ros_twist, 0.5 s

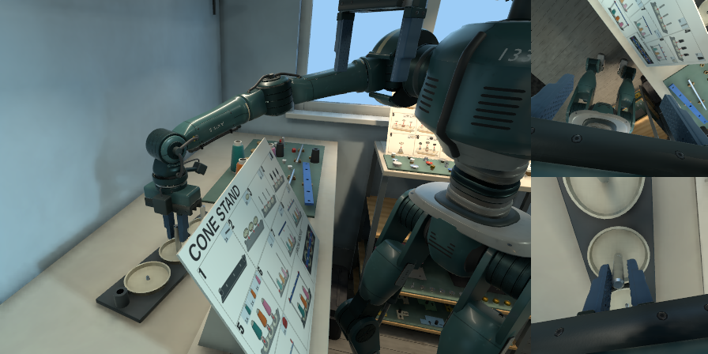R 613 -241 884, -1 0 -100, -70 71 1, 21. L 352 -9 1257, 0 0 -100, 0 -100 0, 110. Base. Camera 689 350 1295, -40 -81 -42, -90 43 3

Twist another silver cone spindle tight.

right_twist: {linear: {x: 0.001, y: 0.001, z: -0.002}, angular: {x: 0.00, y: 0.02, z: 0.74}}
right_gripper: {position: 0.021}
left_twist: {linear: {x: 0.000, y: 0.000, z: 0.000}, angular: {x: 0.00, y: 0.00, z: 0.00}}
left_gripper: {position: 0.110}
cmd_vel: {linear: {x: 0.000, y: 0.000}, angular: {z: 0.000}}
